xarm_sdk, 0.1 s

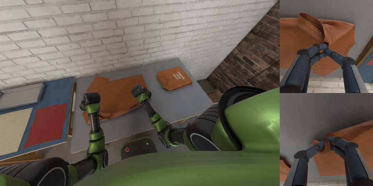R 472 -167 82, 10 0 -99, -1 100 0, 1, tips 0 -8 142, 12 9 144, -12 10 144. L 463 259 152, 17 0 -99, 0 100 0, 0, tips 0 1 141, 12 -6 144, -12 -3 143. Base. Head -15 58. Camera 99 -17 855, 51 -14 -85, -26 -97 0
right.set_servo_cartesian([471.6, -166.7, 81.9, -179.9, 5.8, -179.5])
right.set_gripper_position(6)
right.move_thumb(0.0, -8.5, 141.8)
right.move_index(11.5, 9.2, 143.9)
right.move_middle(-11.5, 9.9, 143.9)
left.set_servo_cartesian([462.7, 259.3, 152.1, 179.9, 9.8, -179.7])
left.set_gripper_position(0)
left.move_thumb(0.0, 1.5, 140.9)
left.move_index(11.5, -5.5, 144.4)
left.move_middle(-11.5, -2.8, 143.3)
base.move(0.0, 0.0, 0.0)
head.move(-14.9, 58.1)

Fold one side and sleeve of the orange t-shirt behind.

right.set_servo_cartesian([484.0, -166.4, 81.2, -179.9, 5.9, -179.5])
right.set_gripper_position(0)
right.move_thumb(0.0, 7.8, 133.4)
right.move_index(11.5, -2.8, 138.7)
right.move_middle(-11.5, -3.3, 138.5)
left.set_servo_cartesian([486.4, 259.6, 151.4, 180.2, 8.6, -179.7])
left.move_thumb(0.0, -12.1, 133.0)
left.move_index(11.5, 7.7, 138.0)
left.move_middle(-11.5, 8.1, 137.3)
base.move(0.1, 0.1, 0.0)
